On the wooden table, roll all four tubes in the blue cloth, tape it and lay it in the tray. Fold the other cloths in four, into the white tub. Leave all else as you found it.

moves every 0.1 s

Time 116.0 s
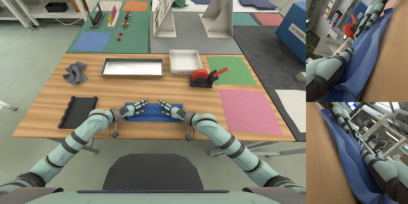C559 R521638315469591528433459561025t546587563i522620581m504629585e600611236 L478638318533591525428541444025t547413562i523380581m504371586e399611240 E500552

R500500498 L500500498
R500500496 L500500496
R500500494 L500499494
R500499493 L500499493
R500499492 L500499493
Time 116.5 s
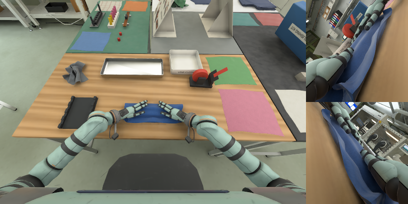C559 R521639313469591528433459561025t546587563i522621580m504629585e600611234 L478638316533591525428541444025t547413562i523379580m504371586e399611238 E500552

R500499493i501499502 L500499493i500501501
R499499493 L500499493
R499499494 L500499494
R500499496i500498502 L500499495i500502502
R500499497i500499501 Li500502502
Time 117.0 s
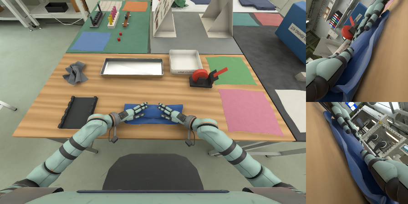C558 R521639311469591528433459561025t546587563i523621581m504629585e600611232 L478638313533591525428541444026t547413562i522379580m504371586e398611235 E500552

L500499498i500502503
Ri500499501
hold
hold
hold
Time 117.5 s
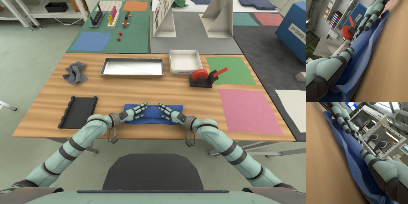C558 R521639310469591528433459561025t546587563i523621581m504629585e600611231 L478638313533591525428541444025t547413562i523379582m504371586e398611235 E500552

R500496499 L500496499
R500492499 L500492499i500501501
R500485498 L500486499i500500499
R500481498500499500500i500500499 L500482499
R499482498500496497500i500501499 L501482498500504503500
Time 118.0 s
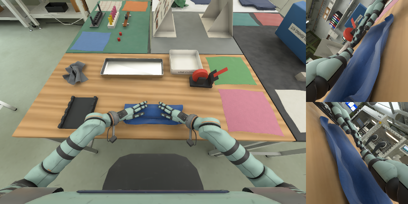C559 R521633310469591527432459561025t546587563i523620582m504629585e601610232 L477633313532591525428541444025t547413562i523380582m504371586e398611236 E500552

R498485498500492494500i500501499 L502485497501509506500i500499499
R498487497500489492500e511490525 L502487497501511508500
R498488497500488491500 L502488496500512508500
R498488496500488492500 L502488495500512508500e492488524
R497488496500488492500 L502488495501512508500
